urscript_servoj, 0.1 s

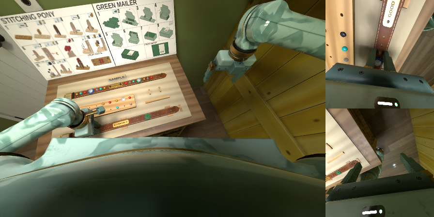R joints 87 55 -86 118 121 -110 98, 409 -240 1028, -1 0 -100, 0 -100 0, 110. L joints -14 64 -16 139 80 -106 9, 232 315 876, -1 0 -100, -96 -28 1, 21. Torso joints 384. Base. Camera 110 0 1397, 40 0 -92, 0 -100 0
servoj([1.5176, 0.9660, -1.4975, 2.0542, 2.1109, -1.9158, 1.7045]) # right
rq_move(0) # right
servoj([-0.2507, 1.1178, -0.2821, 2.4249, 1.3969, -1.8431, 0.1555]) # left
rq_move(206) # left
set_torso([0.384])
set_base([0.000, 0.000, 0.0000])

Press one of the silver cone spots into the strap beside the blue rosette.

servoj([-0.2526, 1.1203, -0.2800, 2.4272, 1.3975, -1.8412, 0.1560]) # left
rq_move(194) # left
set_base([0.000, 0.000, 0.0002])
